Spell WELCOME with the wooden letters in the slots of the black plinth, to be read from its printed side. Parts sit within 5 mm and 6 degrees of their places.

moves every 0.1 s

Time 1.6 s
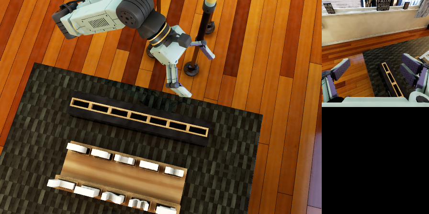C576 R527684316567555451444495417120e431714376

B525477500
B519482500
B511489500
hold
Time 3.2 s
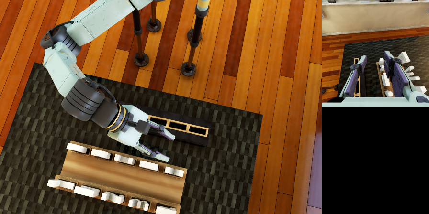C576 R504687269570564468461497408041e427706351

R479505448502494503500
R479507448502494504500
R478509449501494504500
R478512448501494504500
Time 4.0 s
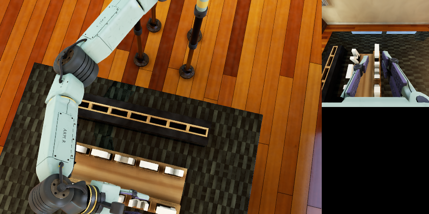C576 R489698233570570484477501403036e445690327

R496515493
R499509497
R500505500
hold
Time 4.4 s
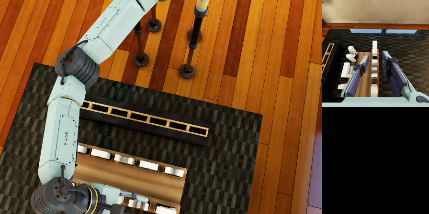C576 R488703232569571484477500403036e445691326

hold
hold
R501512501501501500500
R501525503
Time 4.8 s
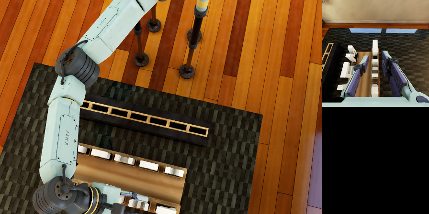C576 R489706232569571484476500403036e445692327

R501536502
R500536501500500500464
R500529500
R500516500
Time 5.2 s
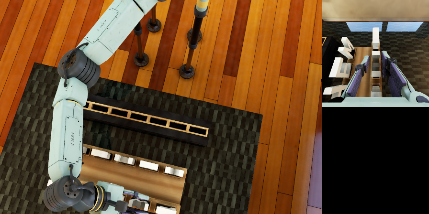C576 R489719232569571484476501403027e444701329

R500506500
hold
R500500500
hold
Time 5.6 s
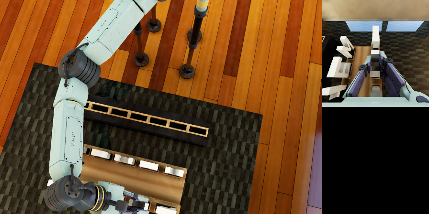C576 R489720232569571483476500403018e444702329

hold
hold
R501492501e501499499
R502483503e501497499
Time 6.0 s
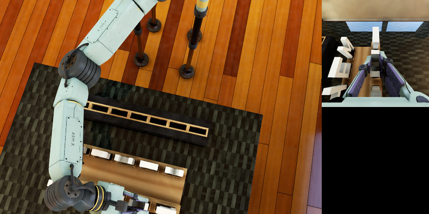C576 R489719232569571483476500403017e444701329

R508473510500500500500e496495503
R515468519
R523468529
R529473536
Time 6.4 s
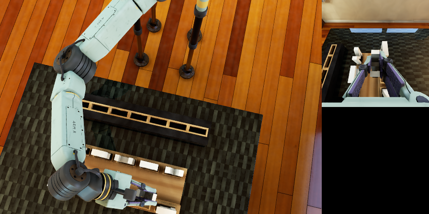C576 R496705242568571483476500403017e441700332

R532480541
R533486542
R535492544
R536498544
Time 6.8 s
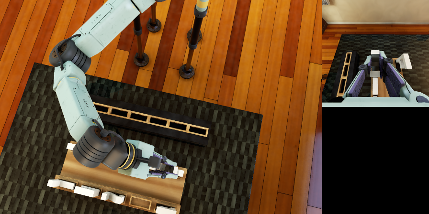C576 R509700257568571483476500403017e435704338

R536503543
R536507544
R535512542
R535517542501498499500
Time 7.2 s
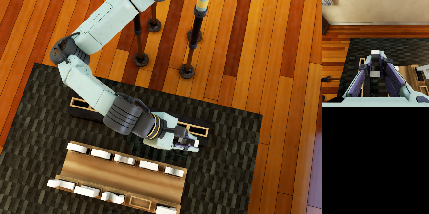C576 R525704277568571483476500403017e433709343

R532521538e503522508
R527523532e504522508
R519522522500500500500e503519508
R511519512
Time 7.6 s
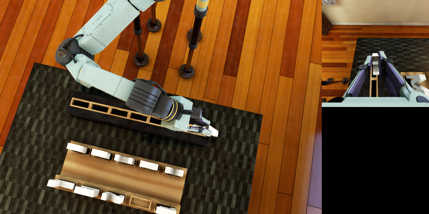C576 R535713289569571483477500403016e434718347

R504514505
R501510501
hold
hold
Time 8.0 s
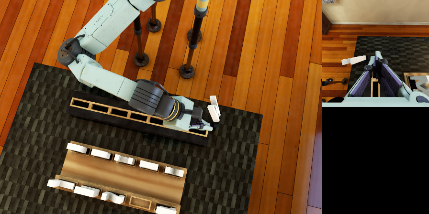C576 R536716290569571484477500403000e435721348

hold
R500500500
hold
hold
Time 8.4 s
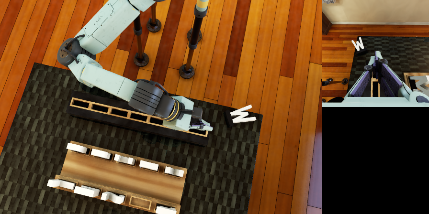C576 R536716290569571484477500403000e435721348

hold
hold
hold
R502493501500499502540
R505487502500498505540
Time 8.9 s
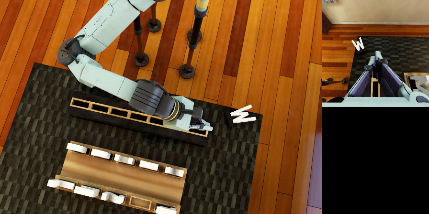C576 R536716290569571484477500403000e435720347

R510483505500497510540
R516484508500496514540
R523486510499494517540
R527490511499494518540
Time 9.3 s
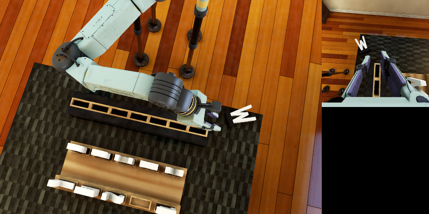C576 R541709292557581487482497402027e438703335

R529495511499494519540
R528500510500494518533
R529504510500494518500
R529506510499494518500
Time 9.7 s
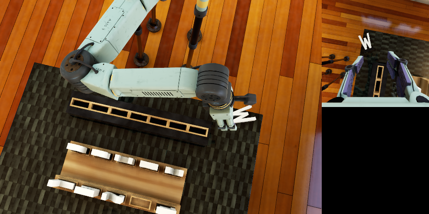C576 R554708297532594491494493400067e453684320

R529509509499494519500
R528511509499494519500
R526513508500494518500e551467485
R526514509500494518500e553467489
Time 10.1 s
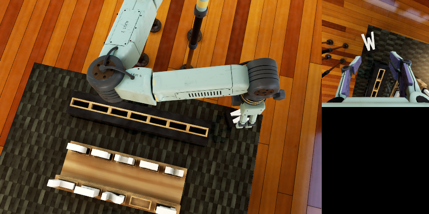C576 R566713300506600492505492400074e474671311

R525516508499494518500e554470493
R524518509499494518500e557473497
R521519507499494518500e556483499
R520520508499494518500e556496499
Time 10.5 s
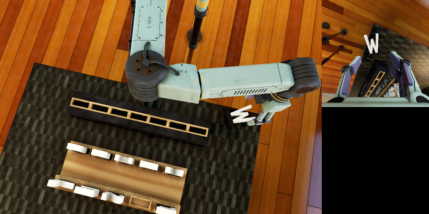C576 R576720304480598491515494401074e498660309

R517522507499494517500e552502501
R513523507500495515500e545500504
R508521504500497510500e531497505
R504517502500498505500e518499503
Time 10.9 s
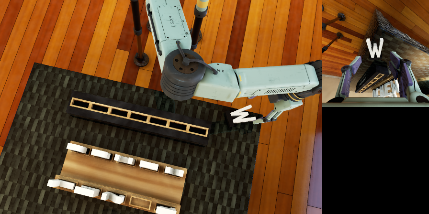C576 R582729306460591489523498403074e517660310

R502512501e507501501
R501508501
R500504500
hold
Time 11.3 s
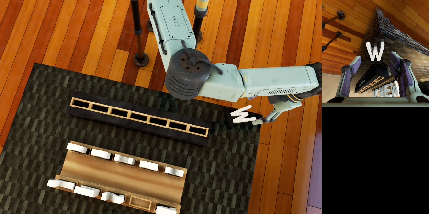C576 R582733307459591489524498403074e519660310

hold
hold
R500504500500499501500
R500509500500499502500
R501511500500499503500
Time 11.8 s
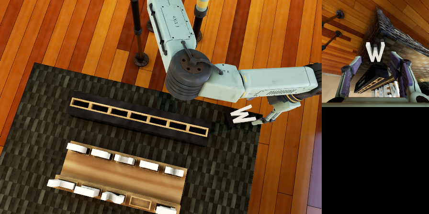C576 R582735307458590488524499403073e519661310

R501511499500498503500
R501513499
R500515500
R500514500
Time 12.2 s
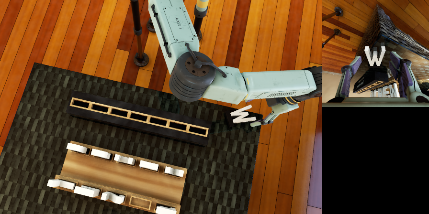C576 R582740306456589488526500403074e522664310

R500512500500500500460
R500508500500500500460
R500505500500500499460
R500502500500500499460
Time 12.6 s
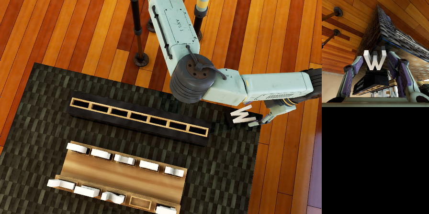C576 R582744306456589488526500403066e522666310

R500501500500500500460
R500500500500500500460
R500500500500500500490
R500500500500500500490
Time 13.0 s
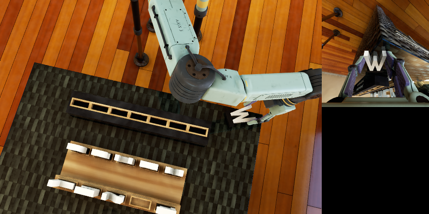C576 R582744306456589488526499403054e522666310

R500500500500500500490
hold
hold
R500494500502499498500
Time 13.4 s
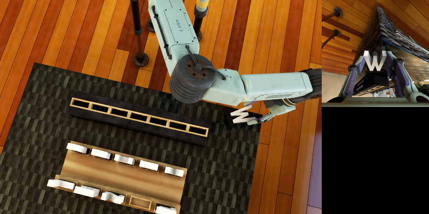C576 R582744306456589488526499403053e522666310

R500488500504498496500
R499484499507496492500
R499484499509494489500
R497484498511493487500
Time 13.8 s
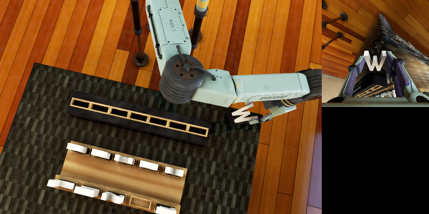C576 R582738306467594494532505405053e514665309

R496484497511493487500
R495484496511493487500
R495485495512493486500
R493485494512492486500
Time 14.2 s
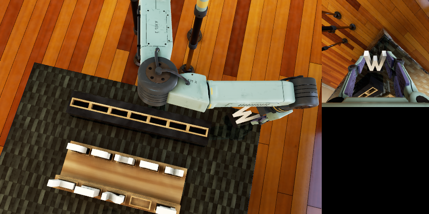C576 R580732305486599507543512411053e499666308

R493486494511492487500
R492487495511492487500
R491487494512493486500
R490488493512493486500
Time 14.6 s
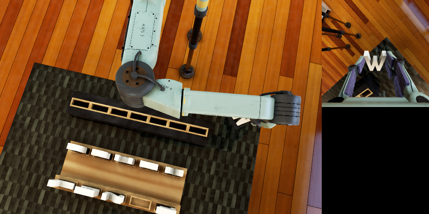C576 R577726302504597522556516419053e487673308

R490488492512493486500
R490489492512492487500
R489489492512492487500
R488490492512492486500
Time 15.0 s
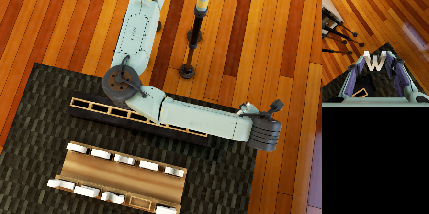C576 R573721299519590540568517429053e479681309

R488491491512493486500
R488493491511493487500
R487494491511492486500
R486497491511492486500
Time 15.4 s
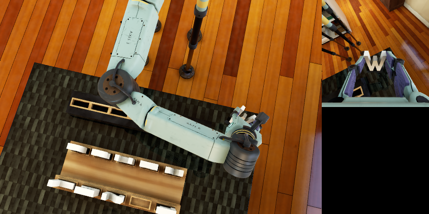C576 R567718295531577556578513439053e475690310

R486499491512492487500
R487502491512492487500
R488504492511493487500e503510500
R489507493511493488500e504506500
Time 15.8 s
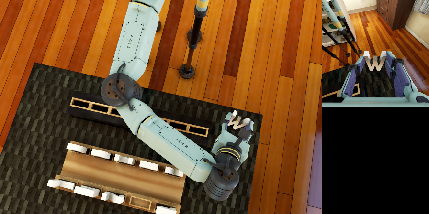C576 R562718292538559572586506450053e476698311

R490509494509494489500e504506500
R494512496507495492500e506504499
R495513497504497496500e504505500
R498511498e502504501
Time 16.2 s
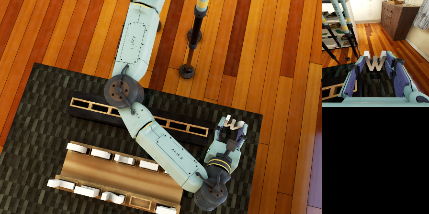C576 R558723289539546580590500456053e478700310

R499508500500500499500e499504501
R500504500
R500501500
hold
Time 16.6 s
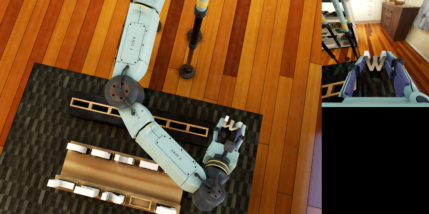C576 R558725289539546580590499456053e478701311

hold
R500504500
R500509500
R500511500
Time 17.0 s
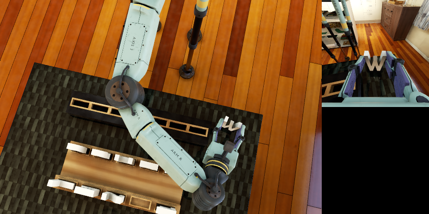C576 R558727289539546580590499456053e478702311

R500509500
R500507500
R500505500
R500503500
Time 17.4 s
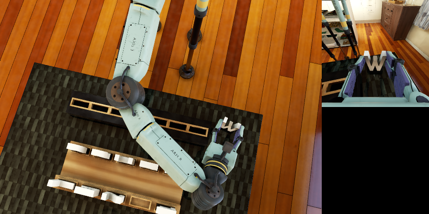C576 R558730289539546580590499456053e478703311

hold
hold
R500500500500500500520
hold
hold
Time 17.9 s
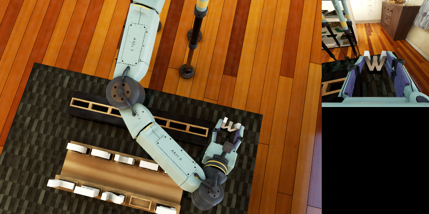C576 R558730289539546580590499456057e478703311

hold
hold
hold
hold
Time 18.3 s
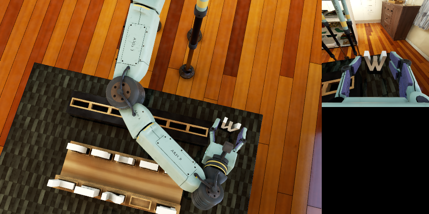C576 R558730289539546580590499456073e478703311

R498498496
R496496492
R494492488
R494489487e505484496
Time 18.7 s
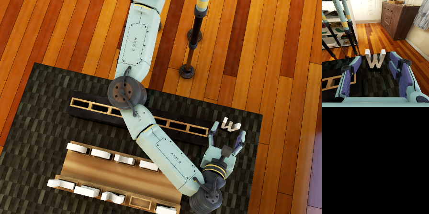C576 R557728286539545580590499456074e479702310

R496492491
hold
hold
R500500500
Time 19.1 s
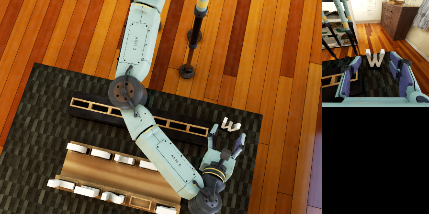C576 R556726284539546580590499456074e480699310

R500499500500501500462
R500498501500504501500
R501497502500507502500
R502495502499512503500
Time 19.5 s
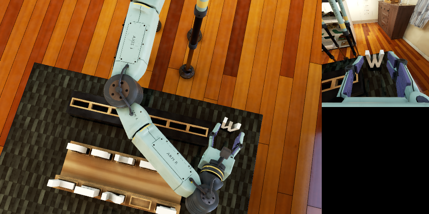C576 R556725285544547577587501450058e477699310

R503494503499516503500
R502495504498519504500
R502495504499520504500
R503495504499520504500
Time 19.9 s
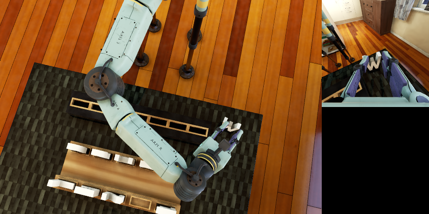C576 R557723286560551562570504429035e463699316

R503496504499520504500
R502496504498520504500
R502495504498521504500
R503496504499520504500
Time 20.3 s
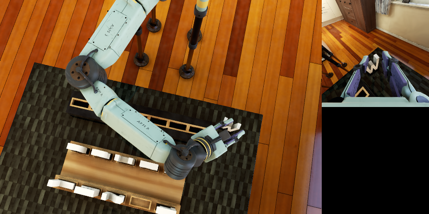C576 R559721288572557541546506411035e450697323

R503497504499520504500e475486517
R502496504499520504500e475482518
R501496504498520504500e478479517
R502497504498519504500e482476515
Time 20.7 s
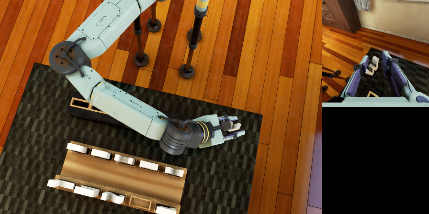C576 R559720290576561521522506403035e440690330

R502497504498520504500e484469515
R502497504499520504500
R502496504499520504500
R502496504499520504500
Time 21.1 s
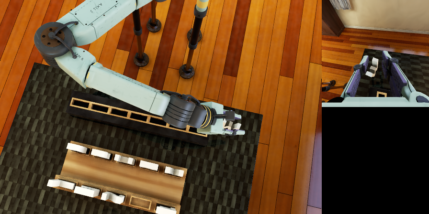C576 R561719291575566495490504401035e435675336

R501497504498520504500
R501498504499519504500e509441511
R501499503499518503500e514451508
R501500503499514503500e514466504
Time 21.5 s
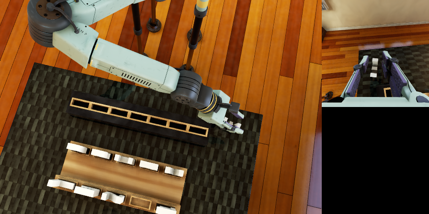C576 R561718293567570475464501407035e439652340

R501500503500510502500
R501500501500506501500e503496499
hold
R500501500500501500500
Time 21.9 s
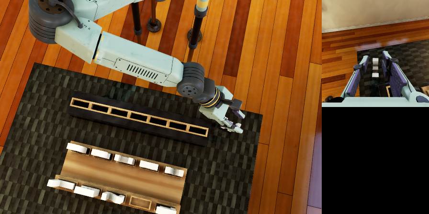C576 R561718293564571470457500410035e441648341

R500500500500501500500
hold
hold
R500511500e496518494
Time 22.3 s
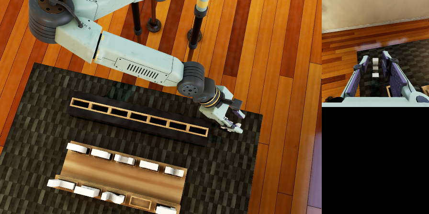C576 R561718293564571469457500410035e441647341

R500521500e493533489
R500531499e495536487
R500531499500501500464
R500524500
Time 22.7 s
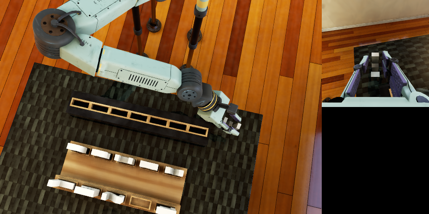C576 R561730293563571469456500410034e439660336

R500514501
R499506500
hold
R500500500
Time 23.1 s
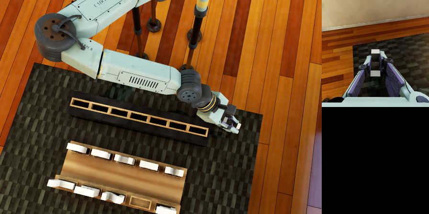C576 R561732293563571469456500410018e439663335

hold
hold
hold
R499491500
